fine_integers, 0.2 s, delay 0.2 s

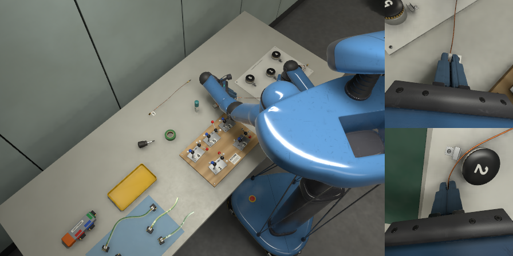R 532 -57 27, 1 0 -100, 46 89 1, 5. L 545 225 37, -14 -71 -69, -98 19 0, 7. Base. Camera -479 581 1608, 48 -5 -88, -15 -99 -3
53210,-5730,2661,7353,30501,75,464,54517,22509,3703,15469,-18724,6655,676,0,0,0

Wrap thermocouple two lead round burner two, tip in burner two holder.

53417,-6237,2637,234,31388,76,0,54024,20345,3718,15395,-18715,6678,4,0,2,1
